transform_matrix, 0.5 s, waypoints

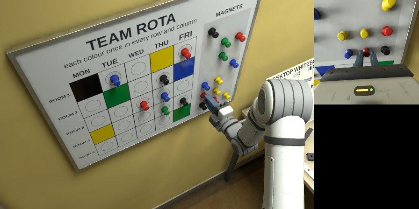R 683 -8 1045, 94 33 0, -1 1 -100, 19. Camera 19 246 1880, 63 -5 -78, -13 -99 -4
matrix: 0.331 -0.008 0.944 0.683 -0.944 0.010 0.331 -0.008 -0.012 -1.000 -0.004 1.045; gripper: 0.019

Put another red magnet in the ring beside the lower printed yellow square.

matrix: 0.330 -0.008 0.944 0.645 -0.944 0.011 0.330 -0.016 -0.012 -1.000 -0.004 1.047; gripper: 0.000
